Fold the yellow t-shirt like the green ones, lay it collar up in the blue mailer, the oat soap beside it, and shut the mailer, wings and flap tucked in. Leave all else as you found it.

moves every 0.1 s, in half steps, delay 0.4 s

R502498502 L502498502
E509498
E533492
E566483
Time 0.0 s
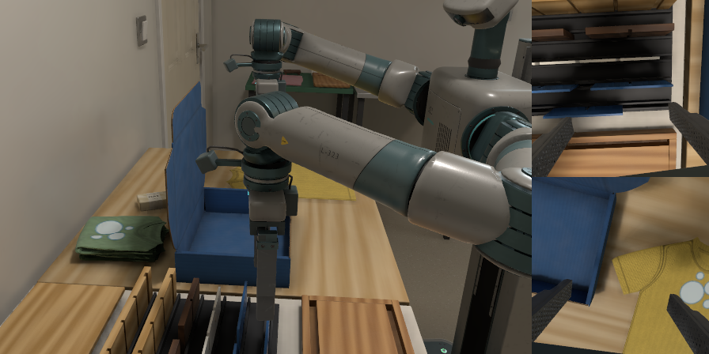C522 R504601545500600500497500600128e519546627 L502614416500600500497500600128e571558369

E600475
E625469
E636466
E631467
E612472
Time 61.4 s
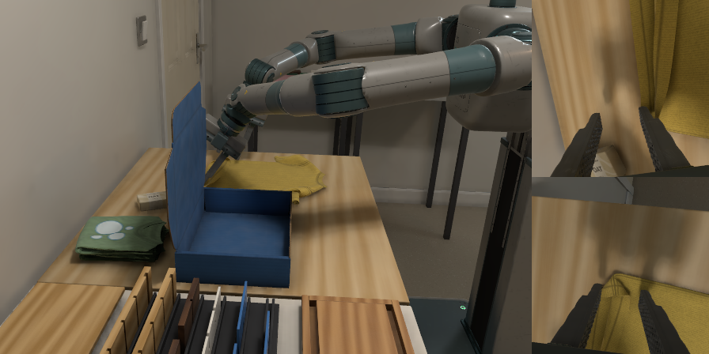C522 R477632622467594502594533494050e553557686 L454631569443582503582557495050e540553499

R478502499
R474500502
R474500502
R472496504500500502500
R472494506500500504500
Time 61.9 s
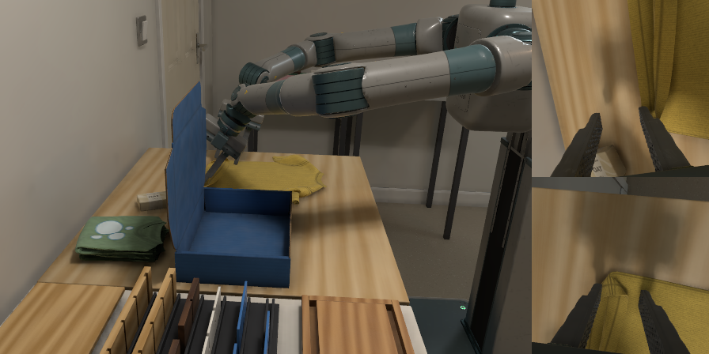C522 R476635620470595502595530494050e552558682 L455631569443582503582557495050e540553499

R472490506500500506500
R472488506501500508500
R472488504501500508500
R474488506501500510500
R474490506501500510500
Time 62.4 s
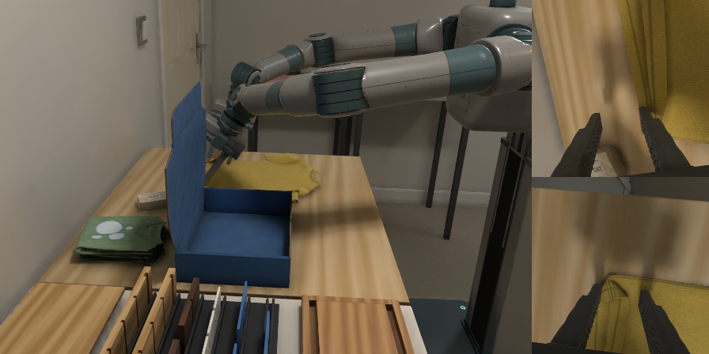C522 R470635621470595502595530494050e551558678 L454631569444582503582557495050e540553499

R472492508501500512500
R470494508501500512500
R472496508501500512500
R474498508501500510500
R476500506501500510500
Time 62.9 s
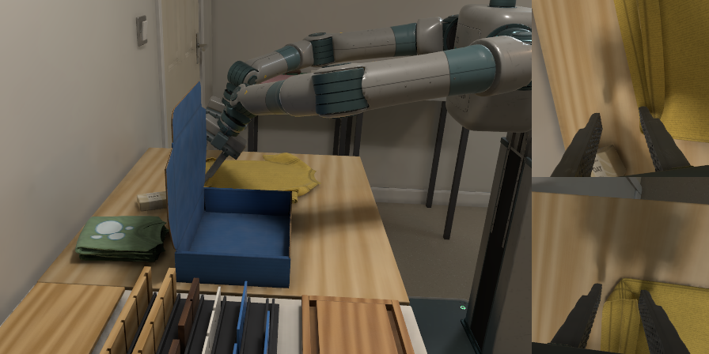C522 R464633622465593502593536494050e550558677 L454631569443582503582557495050e540553499

R480500505
R486500503
hold
hold
hold
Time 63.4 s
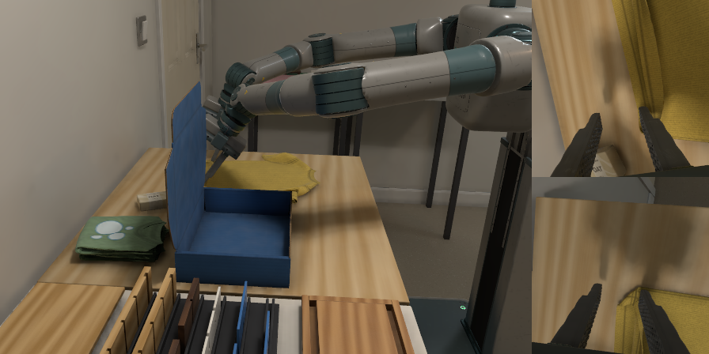C522 R458633623458591503591542495050e550558677 L455631569443582503582557495050e540553499

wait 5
R500496500500500502500
R500492500
R498488498500500504500
R496482498500500504500
R490482497500500506500
R484484497500500506500
R480488497500500506500
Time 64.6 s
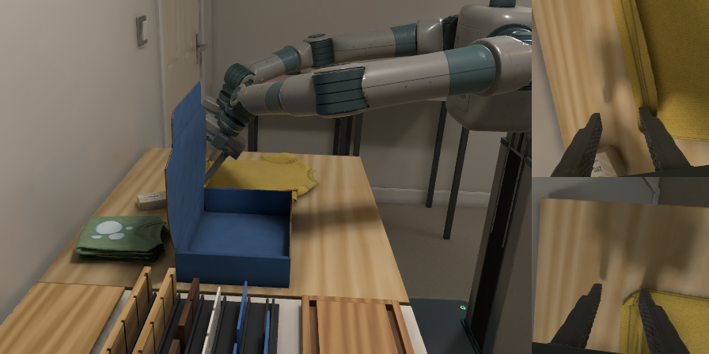C522 R456633623457590503590544495050e550559676 L455631569443582503582557495050e540553499

R478492497500500506500
R478496499500500506500
R480500499
R482504499500500504500
R482506499
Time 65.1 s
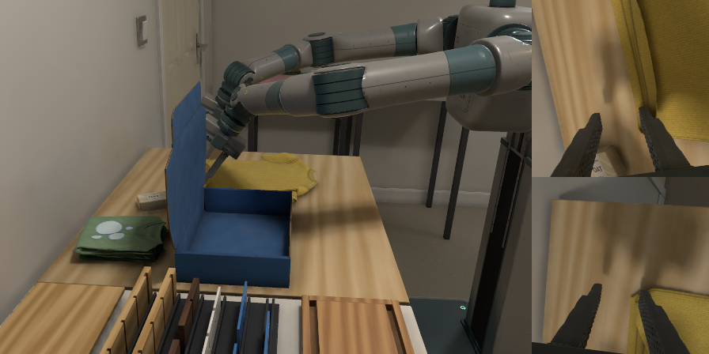C522 R454631623454589503588547495050e550558675 L455631569443582503582557495050e540553499

R482508501
R484510501
R488508501
R494506500
hold
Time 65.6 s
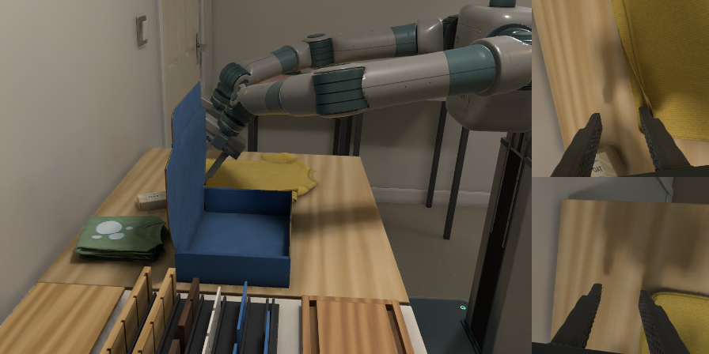C522 R449631623451587503587549495050e549558672 L455631569443582503582557495050e540553499

hold
R502498500
hold
R502498500
hold
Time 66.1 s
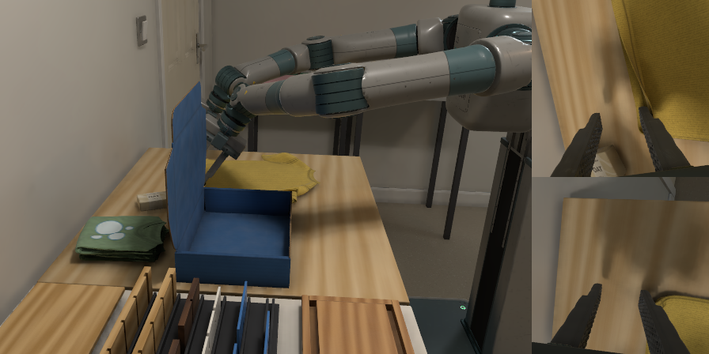C522 R446633623451587503587549495050e548560669 L454631569443582503582557495050e540553499

L500498502
L498496502
L492494505500500502500
L484490505500500504500
L476488508501500508500
L473488510501500510500
L475484512501500510500
L483478509
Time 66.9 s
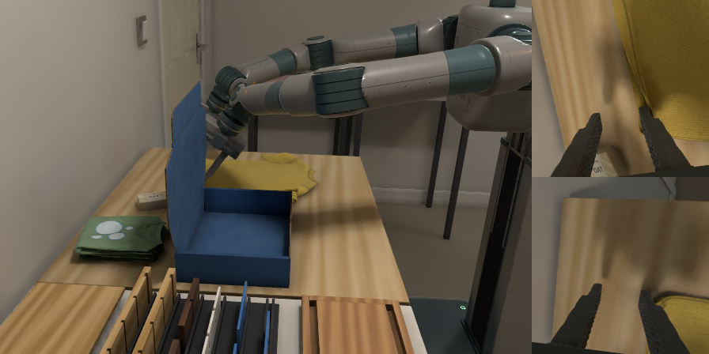C522 R446633623451587503587549495050e548560669 L454631569443582503582557495050e540553499

L491472509
L494468506
L498470504
L498476502e497488510
L500484502e497490510
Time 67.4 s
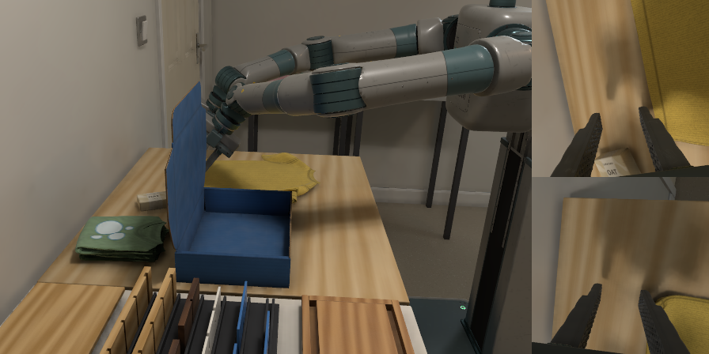C522 R446633623451587503587549495050e548560669 L449629571439579504579561495050e540553502

hold
hold
hold
hold
hold
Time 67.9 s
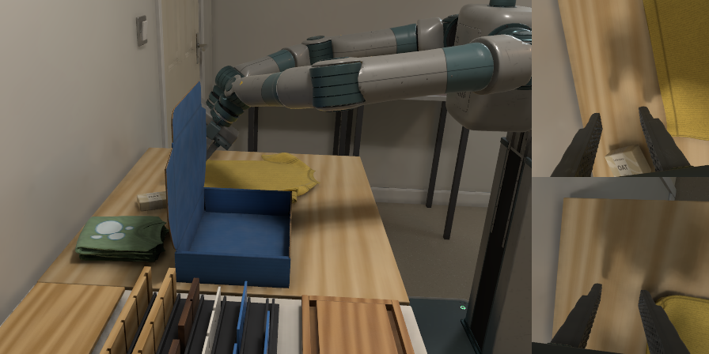C522 R446633623451587503587549495050e548559669 L447624572439579504579562495050e539550503

hold
hold
L504496500
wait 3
R510494501502496500500 L510496501502498498500
R520488503504492498497 L520494501504492494497
R538478503508482493500 L538488499507484489500
R553470507509474489495 L554482498511476483495
R565464506513468485500 L566480496513472479500
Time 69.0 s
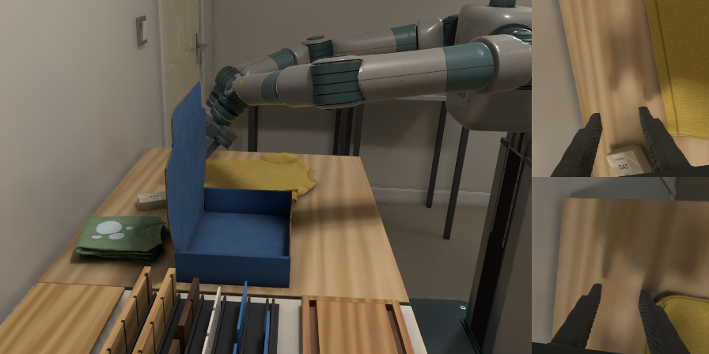C522 R446633623451587503587549495050e548560669 L448623572439579504579561495050e539549503

R571460507515466483500 L572478497515468477500
R575460507515464483500 L576480497516468475500
R575458507515464483497 L576480497516466475497e503486488
R575460509515462483500 L578478497516466475500
R575458509515462481500 L576476497516466475500
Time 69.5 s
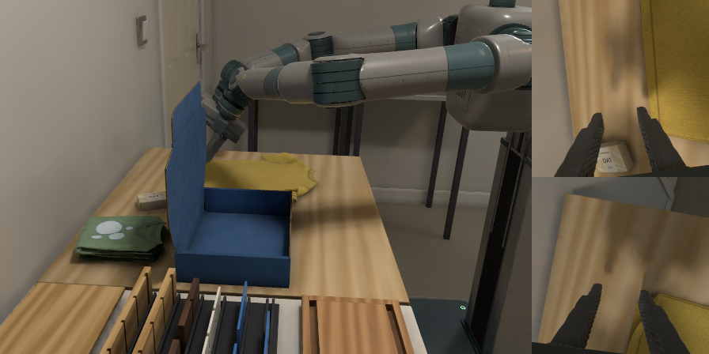C522 R453629623454589502589545508050e550556676 L455621571445583502583555508045e539548501

R575462511515462481500 L576476499516466475500
R573466509513462483497 L576478499514466475497
R569476513511462485500 L570484491513464479500
R565486516509460485500 L563492484509462481500
R561492518507460487500 L559496478507458486500
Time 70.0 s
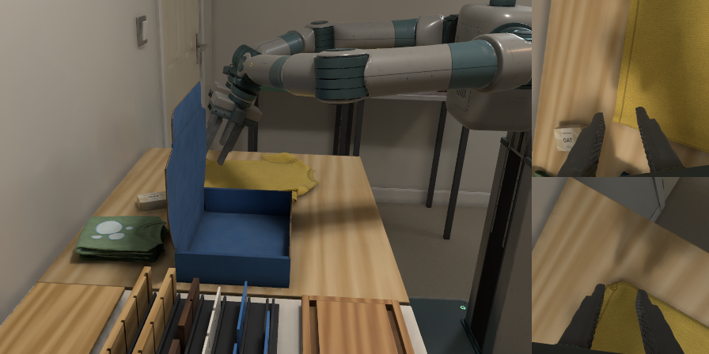C522 R468621625464593501587533536042e552548684 L470617571459591500586538533042e540545497

R561494518505460488497 L557498476505458486497
R561496518505460488500 L556500474505458488500e505498484
R561496520505460486500 L554500474505458488500e507502482
R561496520507460486500 L554498474507458487500e507500480
R561494518507458487500e514490525 L555498476507458487500e507504482
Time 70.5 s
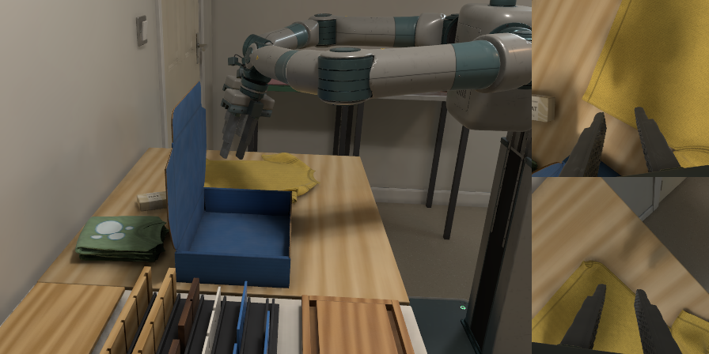C522 R481617628474596500577521561039e555544692 L483615569473596500579522558039e541545493

R561496518505458488500e514494523 L554500474505456488500e509506477
R561492520505458488497e514490525 L554498474505456488496e509510479
R561494520505460488500e514492523 L557498476505458486500
R561496520505460488497 L557500476505458486500
R561496520505460488500 L555500476505458488500
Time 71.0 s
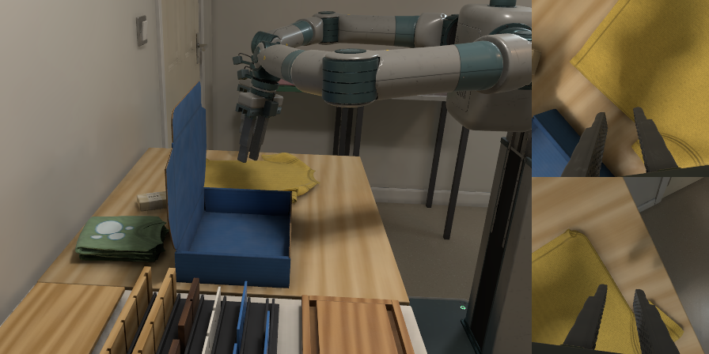C522 R493617632483598498557512581036e558542699 L494615564481598497559513579036e543545488

R561496520507460487500 L555500476505458488500
R559494520507460487500 L553498476505458488500
R555494518505462488500 L551498479505462488497
R545496517503470490500 L541498483505468490497
R535496512503478492500 L531498488504478494500
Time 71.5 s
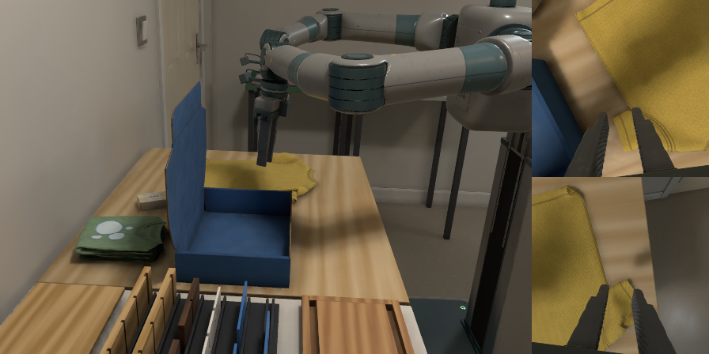C522 R505616636491600497532505594032e562540705 L505615559491600497534506594032e545546483

L520498493502486496500
R510498503502494498500
hold
hold
hold
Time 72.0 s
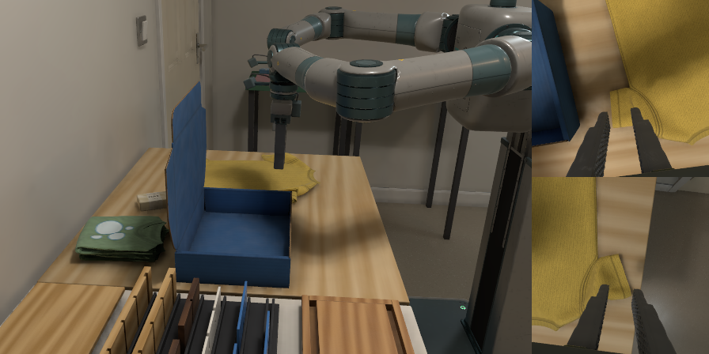C522 R515615639499600500509500600032e565539709 L514615555499600499509501600029e548548477

R504504500500496500497 L504506500500502500500
R506512500500490500500 L506514500500504500500
R510526499500480500500 L510528497500506500500
R514536497500470500500 L514540495500508500497
R516546497500464500500 L518550495500510500500
R518552497500460500500 L520556495500510500500e507526491
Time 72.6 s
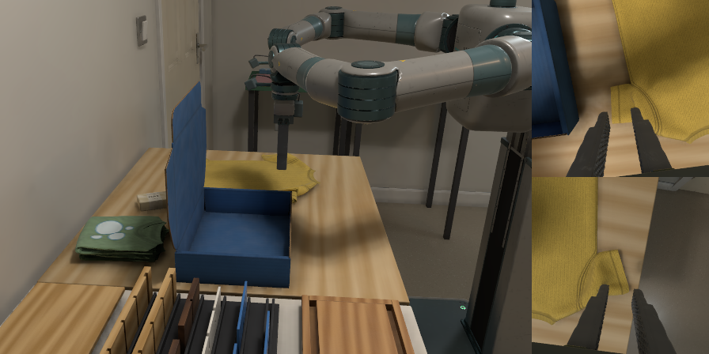C522 R516615640500600500506500600029e565539709 L515615555500600500506500600029e548548477

R518554497500458500497 L518558495500510500500
R518556497500460500500 L516558495500510500500
R514560499500472500500 L512558495
R508560499 L508556497
R504550500500494500500 L504546498
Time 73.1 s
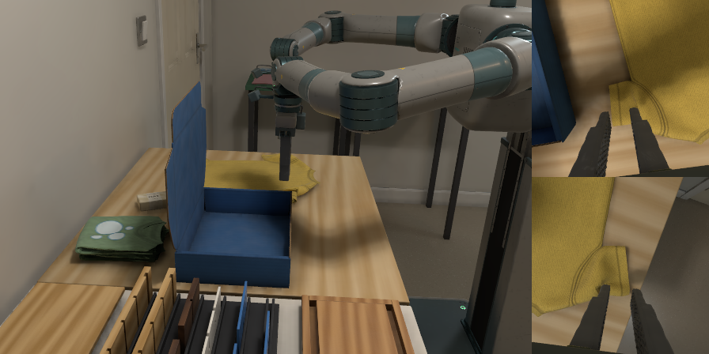C522 R519623639500600500486500599029e565543709 L517623554500600500512500599026e550553475

R500536500 L504532500
R502520500 L502516500
hold
hold
hold
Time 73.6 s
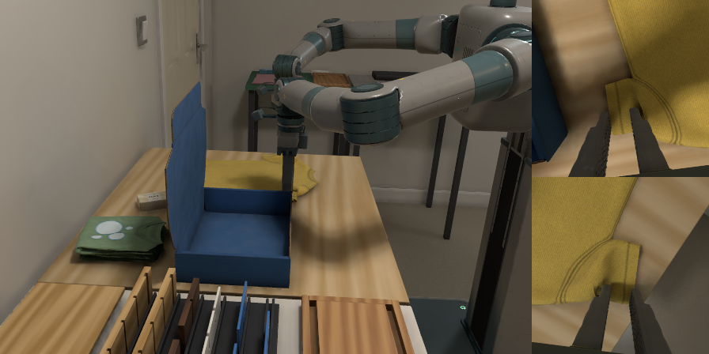C522 R521635639500600500468500595026e565550709 L519635553500600499516500599026e551559475

hold
hold
L500500500
hold
hold
L502500500
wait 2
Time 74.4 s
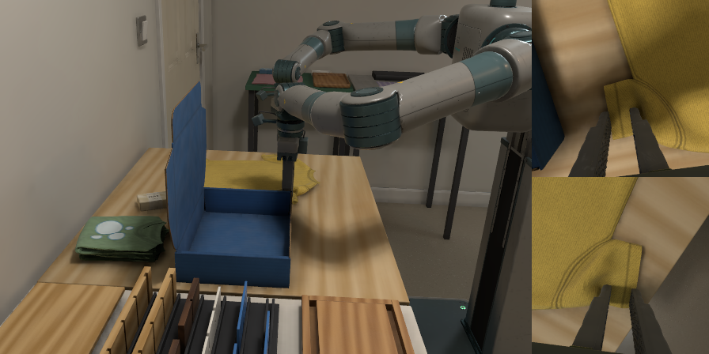C522 R521638639500600500468500595026e565551709 L519637553500600500516500599026e551560475

R502500500
R502502500 L502502500
R502504500
R502506500
hold
R502504500
L500504500
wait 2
L502502500
hold
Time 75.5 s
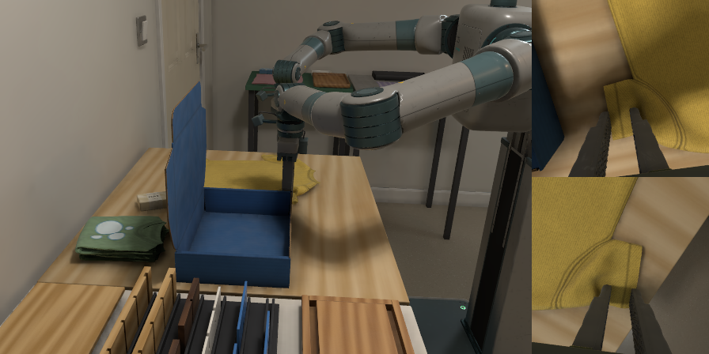C522 R521638639500600500468500595026e565552709 L519638553500600500516500599026e551560475

hold
R502502500500500500496 L502502498500500502495
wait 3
R502504502500500500495 L500502498500500500496
hold
R500502502500500500496 L500504496500500500495
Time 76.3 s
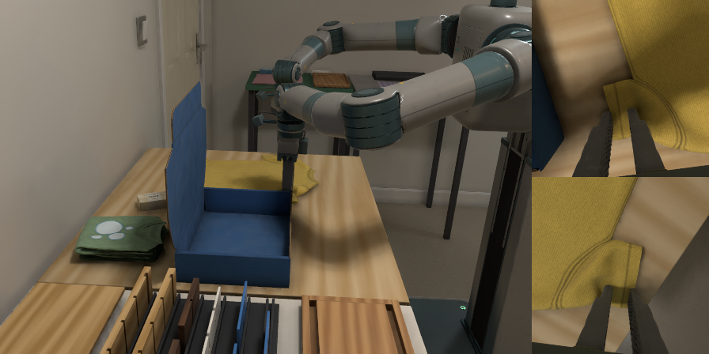C522 R521638639500600500468500595022e565552709 L519638553500600500516500599021e551560475

L502502496
R500504502500500500496 L502502496498500500496
R500504504 L502502496
R502504504500500500495 L502504496498500500495
hold
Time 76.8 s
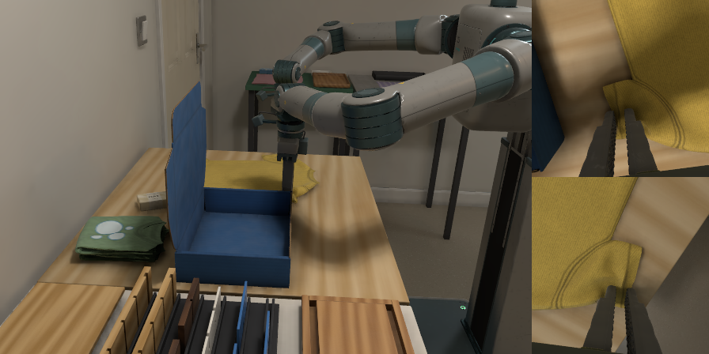C522 R521638639500600500468500595013e565552709 L519638553500600501516500599013e551560475

R502502504 L502502496
hold
R502504502 L502504496
hold
hold
hold
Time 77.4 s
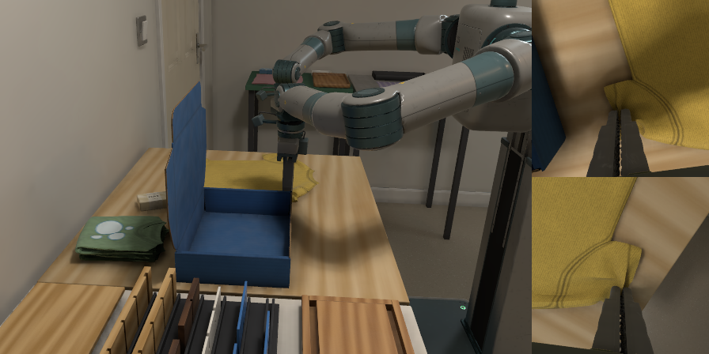C522 R520638640500600500468500595003e566552709 L519638553500600500516500599004e551560474

L500502496
hold
L502504496
R502504502 L502504498
hold
hold
L502502498
hold
L502504498
hold
hold
hold
L502502498
hold
L502504498
hold
hold
hold
L502502498
hold
L502504498
hold
hold
hold
L502502498
hold
R502506502 L502504498
hold
R502504502
hold
hold
L502502498
hold
L502504498
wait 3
L502502498
hold
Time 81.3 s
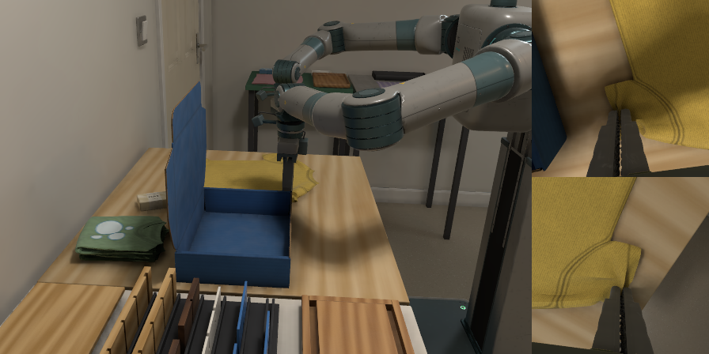C522 R520638640500600500468500595003e566552709 L519638552500600500516500599004e552560474

L502504498
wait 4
L502502498
hold
hold
R504502502 L502500496500504500500
R508500501 L504498494500506500500
R514494501 L505494490500514500500
R522490501 L509490487500520500500
R528490498500494500500 L515490485500524500500
R532492496500490500500 L519492487500526500500
R534494496500486500500 L521496487500528498500
R536498496500484500500 L521498487500528498500
R536498496500484500500 L521498487500528500500
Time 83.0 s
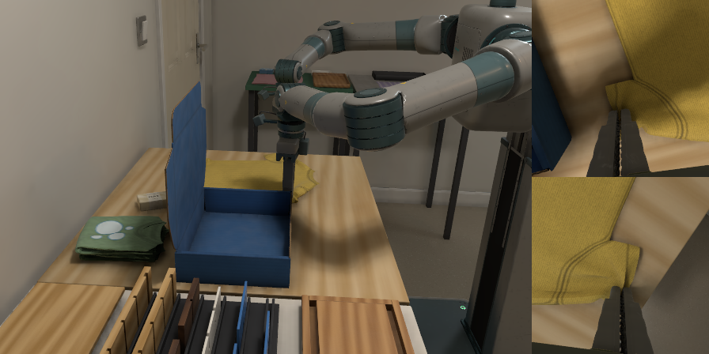C522 R522637640500600500468500595003e566551710 L520637551500600500524500597004e552560473

R536500496500484500500 L521498487500528500500
R536498496500488500500 L521498487500530500500
R536500496 L521498487500528500500
R536500496 L525500488500522500500
R536500496 L532500492500514500500
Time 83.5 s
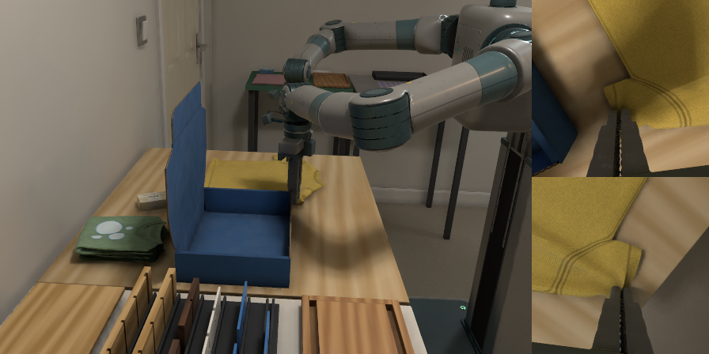C522 R529637639500600500458500591003e568551712 L524636548500600500542500591004e554559470

R536498496 L536500494
R536498498 L538498493
R536500498 L538498493
R536500498 L538498495e505496492
R536500498 L538500495
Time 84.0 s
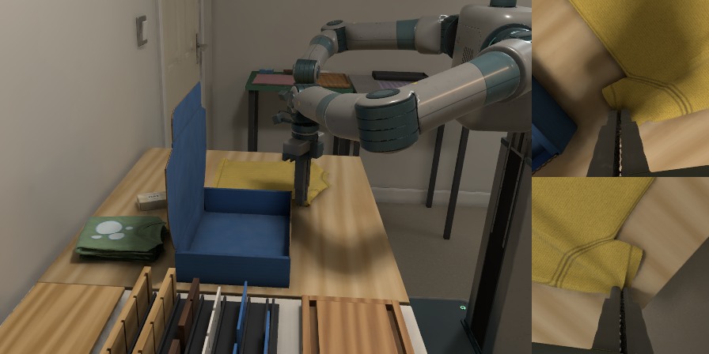C522 R536637638500600500454500589003e569551714 L528636546500600501556500583004e556559466

R536498496 L538500495
R536500496 L540500495
R536500496 L540498495
R536500498 L540498495
R536498498 L538498495
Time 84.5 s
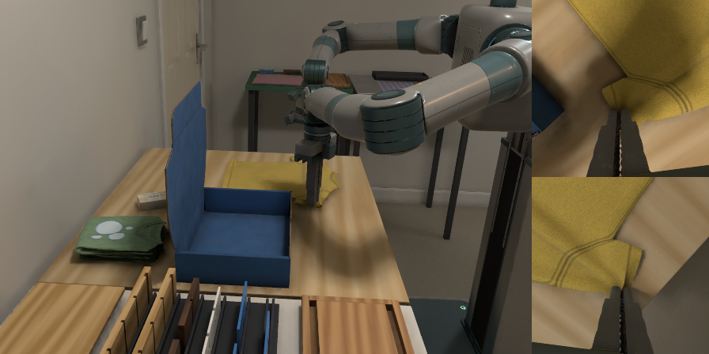C522 R543637637500600500455500589003e571552715 L536636545500600500556500583004e558558464

R534498498 L538500495
R532500498 L536500496
R526500498e500498500 L530500496
R520500499 L522498497
R512498499
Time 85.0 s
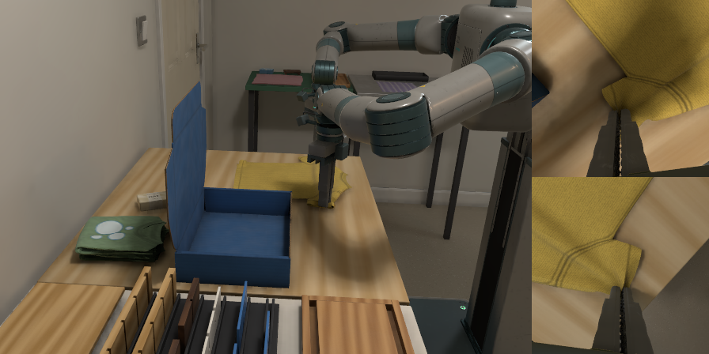C522 R550637637500600500455500589003e572553717 L543636544500600500556500583004e560559461

hold
hold
hold
L502500502498500500521
L500500504498500500526
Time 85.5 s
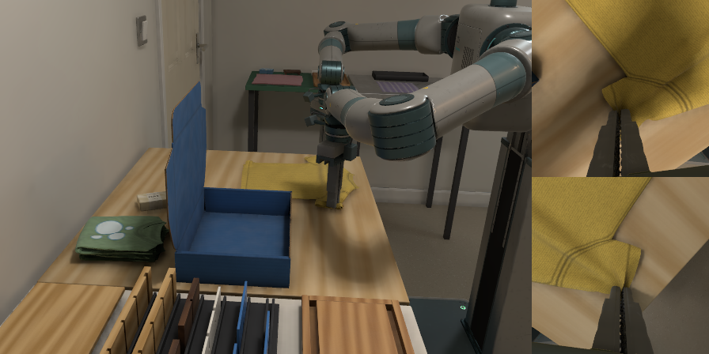C522 R554637636500600500455500589003e572553717 L548637543500600501556499583004e561560460

hold
L498498502
hold
hold
hold
L500488502
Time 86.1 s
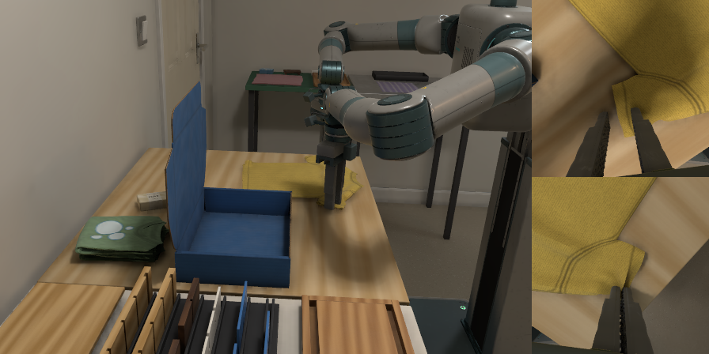C522 R554637636500600500455500589003e572553717 L548637544500600500556500583030e561560461

L500474504
L495452510
L487438521500498500500
L473442542500490500500
L460456559500484500500
L449466574500478500500e450484569
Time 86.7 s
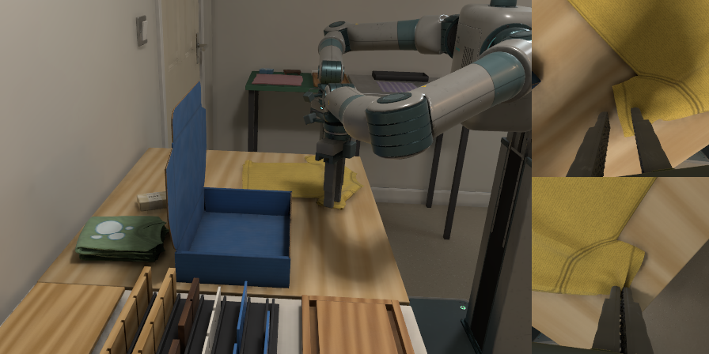C522 R554637636500600500455500589003e572553717 L547635544500600500556500583030e560559461

L445472580500476500500e449484580
L443472580500476502500
L443474580500476502500
L443474580500476502500
L443474580502476502500
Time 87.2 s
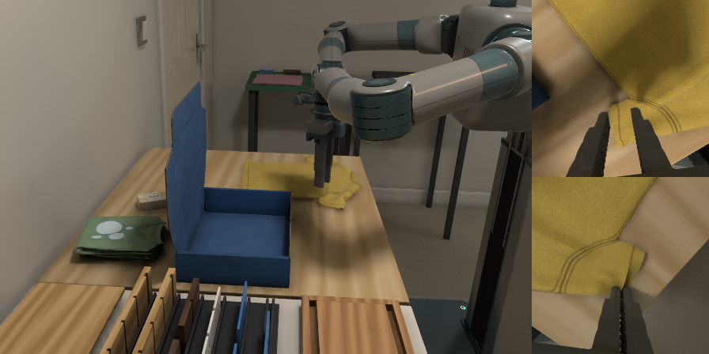C522 R554637636500600500455500589003e572553717 L540625554501600500549500587030e554555469

L443474582502476500500
L443478582500478500500
L443486582500480502500
L445494584500482502500
L445500584500482502500
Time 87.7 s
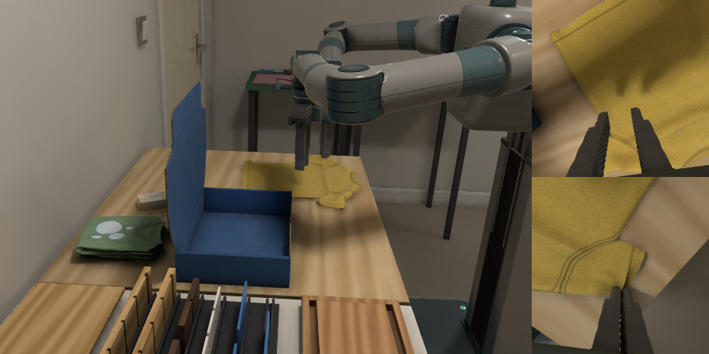C522 R554637636500600500455500589003e572553717 L528620570500600500533500594030e545552486

L445502584502484502500
L445504584502484502500e484496597
L445504584502484502500e489500599
L445504584500484502500e493500603
L445504584500484502500e497498604
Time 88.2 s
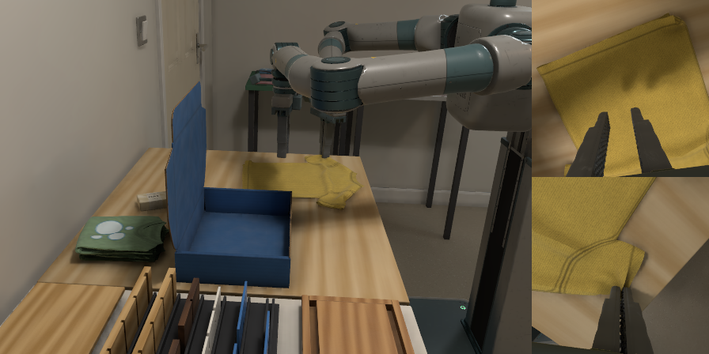C522 R554637636500600500455500589003e572553717 L516618587501600499520501598030e539551504

L447504582500484502500e501500606
L449502578500486502500
L460502563500488502500
L473500544
L485500523
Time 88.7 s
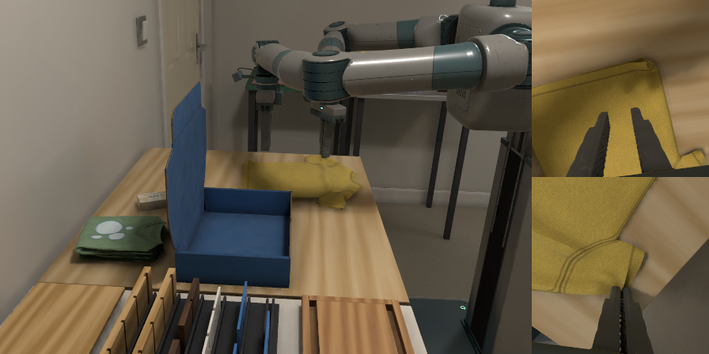C522 R554637636500600500455500589003e572553717 L505620605501600500508500600030e537551524

L493498509502498502500
hold
hold
hold
hold
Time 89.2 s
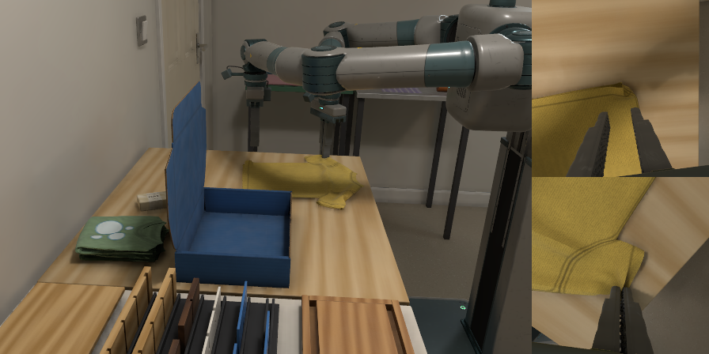C522 R554637637500600500455500589003e572553717 L498620616501600499502501600030e538550540

L502504500500498502497
L502512502500498502496
L503528508
L503540512500496500500
L503552514
L503556512500494500500
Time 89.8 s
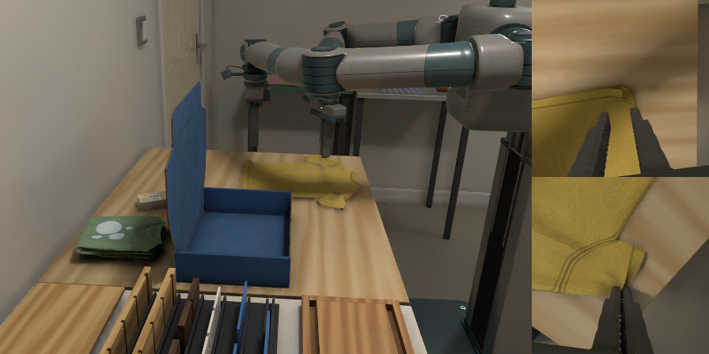C522 R554637636500600500455500589003e572553717 L497621616500600500501500600026e538551541

L502558506
L502554502
L504544500
L502530500
L502518498
